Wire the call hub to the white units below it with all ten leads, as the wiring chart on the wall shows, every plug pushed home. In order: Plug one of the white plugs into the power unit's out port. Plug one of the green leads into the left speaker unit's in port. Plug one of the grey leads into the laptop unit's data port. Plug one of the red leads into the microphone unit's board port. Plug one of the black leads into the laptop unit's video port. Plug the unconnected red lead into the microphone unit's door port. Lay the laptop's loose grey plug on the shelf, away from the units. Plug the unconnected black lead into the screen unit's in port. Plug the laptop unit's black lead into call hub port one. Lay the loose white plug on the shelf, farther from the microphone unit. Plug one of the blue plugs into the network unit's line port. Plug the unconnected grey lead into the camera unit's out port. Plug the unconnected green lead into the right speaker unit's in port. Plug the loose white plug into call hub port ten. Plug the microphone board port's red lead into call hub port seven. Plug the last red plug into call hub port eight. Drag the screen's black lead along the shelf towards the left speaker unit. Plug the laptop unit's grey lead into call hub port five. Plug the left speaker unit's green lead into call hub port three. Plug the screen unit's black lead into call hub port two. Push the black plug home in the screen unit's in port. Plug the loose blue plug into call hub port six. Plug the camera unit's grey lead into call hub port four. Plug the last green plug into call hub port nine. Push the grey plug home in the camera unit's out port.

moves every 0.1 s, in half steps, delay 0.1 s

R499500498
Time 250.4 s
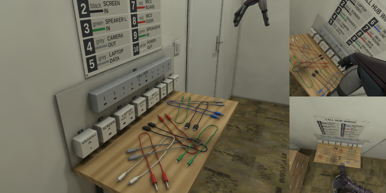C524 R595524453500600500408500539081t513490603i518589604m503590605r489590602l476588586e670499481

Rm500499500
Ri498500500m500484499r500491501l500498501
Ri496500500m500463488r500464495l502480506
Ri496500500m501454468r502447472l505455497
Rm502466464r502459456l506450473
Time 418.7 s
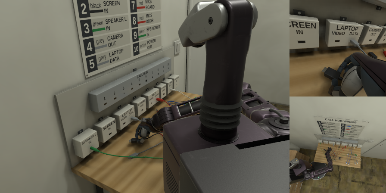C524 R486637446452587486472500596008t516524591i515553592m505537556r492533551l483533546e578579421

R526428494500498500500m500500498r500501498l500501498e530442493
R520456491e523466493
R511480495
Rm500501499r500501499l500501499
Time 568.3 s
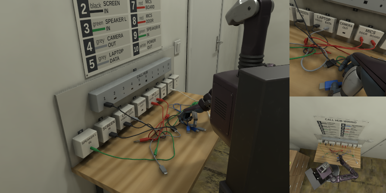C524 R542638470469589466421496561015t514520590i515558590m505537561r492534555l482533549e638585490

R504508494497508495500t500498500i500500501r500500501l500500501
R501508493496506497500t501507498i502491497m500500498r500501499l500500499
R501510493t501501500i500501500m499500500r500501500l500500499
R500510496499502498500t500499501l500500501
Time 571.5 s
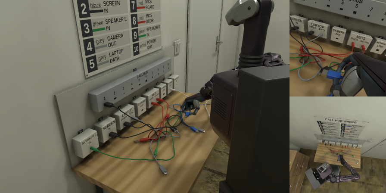C524 R545623473470589465424500565004t515527591i520550592m505537554r492534549l482533544e640573490

R498494501
hold
Rt503512494i494489493r500501500l500501499
hold
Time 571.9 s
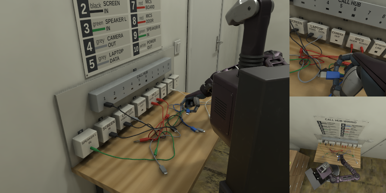C524 R545622474470589465424500565004t514527591i523548592m505538553r492534548l482534543e640571490

hold
Rt504512494r500501499
hold
hold
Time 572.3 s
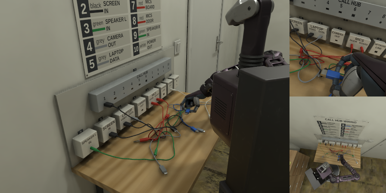C524 R545622474470589465424500565004t515527591i520549592m505538553r492535547l482535542e640571490

hold
hold
R497504504500504500500
R494510512500514500500e499506503
R493516523500524500500e488504503
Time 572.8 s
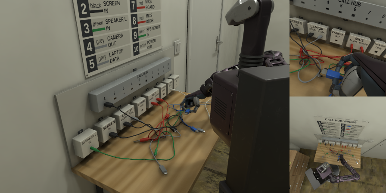C524 R545622474470589465424500565004t515527591i520549592m505538553r492536547l482535542e640571490

R491520537501534497500t504512493e486504507
R490524549501546497500e476500509
R491530560500556496500t503513493i498487492e461492512
R494526567500564496500t503516491i499485490e443472511
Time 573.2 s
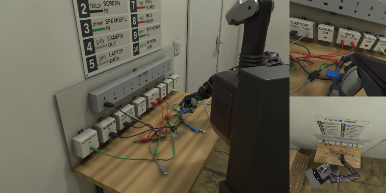C524 R543626481464589473442501581005t517526591i520549592m505538553r492536547l482535542e637572491

R497522577502574495500t503518489i501483488e435456513
R502516588502584495500t503521488i503482488e418442508
R506506601499596494500t502523486i505481487e401428501
R513490611497602495500t501525483i505480484e396420490
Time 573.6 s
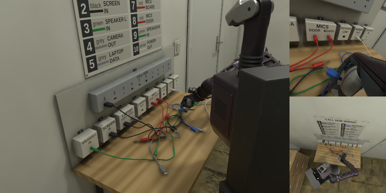C524 R543631495458590489480502598005t519526591i515549592m505538553r492536547l482535542e624564493

R516478603499596494500i505479484e408434484
R519468586500582496500e431448482
R516464566498564496500e450464484
R513466547499548498500e465474488
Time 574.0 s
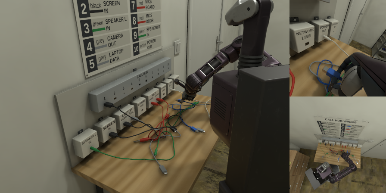C524 R546629517462591515544503590004t518527591i515549592m505538553r492536547l482535542e607551491

R507476528499532498500t501523484e476484491
R504486514499518498500t500519488i504483489m500500499r499501500e487492495
Rt500514491i503487492m500501499r499501499e495498498
Rt499512493i502489494
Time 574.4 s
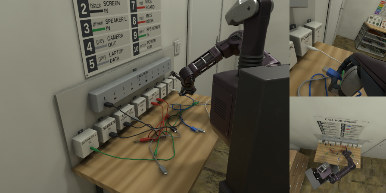C524 R548623526470592525570504571004t518527591i515549592m505538552r492536547l482535542e602548489

hold
Rm500499501
hold
hold
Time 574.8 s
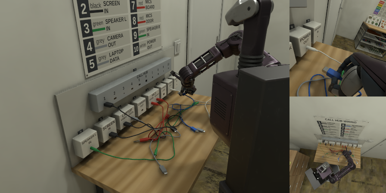C524 R549623527470592525570504571005t518527591i515549592m505538552r491537546l481535542e602548489

hold
R486504504504494500500
R473510513506486499500
R460514519510480498500
R454516524512476497500
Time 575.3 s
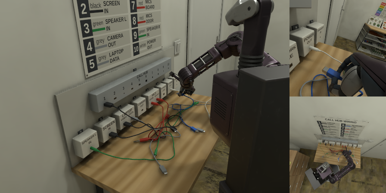C524 R546624528469592526567502574004t518527591i515549592m505538553r491537546l481535542e600549489

R449518524512476497500t499514492i503487492r500500501e476534505
R452516525511476499500t499517490i503485490e484540508
R458510522509484500500t499519488i504483488e485534505
R467504518504492500500t500521487i505481486
